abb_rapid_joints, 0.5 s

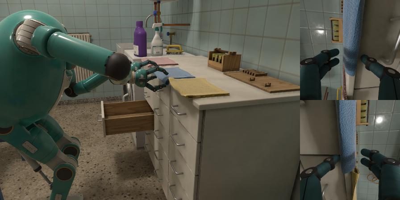R joints 88 50 -90 118 -20 -91 107, 599 -102 861, 99 0 -11, 11 0 99, 46, tips 0 -32 146, 12 31 147, -12 31 147. L joints 33 -4 -14 116 -36 -45 27, 601 94 860, 99 0 -13, -13 0 -99, 46, tips 0 32 145, 12 -31 147, -12 -31 146. Torso joints 388. Base. Camera 311 -1131 1133, 20 92 -34, 98 -21 -1
T_ROB_R: MoveAbsJ [88.1,50.2,-89.5,118.4,-20.3,-91.1,107.2], vmax, fine, tool0;
T_ROB_R: g_MoveTo 46.0;
T_ROB_R: Set_thumb [0.0,-31.8,145.8];
T_ROB_R: Set_index [11.5,31.3,146.8];
T_ROB_R: Set_middle [-11.5,31.3,146.8];
T_ROB_L: MoveAbsJ [32.8,-4.0,-14.2,115.5,-36.2,-44.7,26.5], vmax, fine, tool0;
T_ROB_L: g_MoveTo 46.2;
T_ROB_L: Set_thumb [0.0,32.0,145.3];
T_ROB_L: Set_index [11.5,-31.2,146.7];
T_ROB_L: Set_middle [-11.5,-31.4,146.5];
Set_torso [387.7];
Set_base [0.0,0.0,0.0];

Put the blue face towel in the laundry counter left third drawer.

T_ROB_R: MoveAbsJ [88.3,50.4,-89.2,118.8,-19.9,-91.1,106.9], vmax, fine, tool0;
T_ROB_R: g_MoveTo 27.9;
T_ROB_R: Set_thumb [0.0,-21.3,145.7];
T_ROB_R: Set_index [11.5,22.2,146.8];
T_ROB_R: Set_middle [-11.5,22.0,146.8];
T_ROB_L: MoveAbsJ [33.2,-4.0,-14.2,116.0,-35.8,-45.4,26.0], vmax, fine, tool0;
T_ROB_L: g_MoveTo 30.0;
T_ROB_L: Set_thumb [0.0,23.0,145.3];
T_ROB_L: Set_index [11.5,-22.1,146.7];
T_ROB_L: Set_middle [-11.5,-22.3,146.5];
Set_base [0.0,0.2,0.0];
